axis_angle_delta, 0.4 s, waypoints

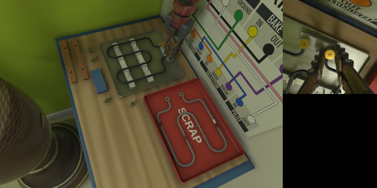R 776 121 63, 1 0 -100, 52 -85 1, 22. Camera 473 -305 651, 19 41 -89, 95 -30 7

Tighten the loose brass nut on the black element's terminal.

position: 0.0 0.0 0.0; rotation: -0.56 0.76 0.34 0.1; gripper: 3.7
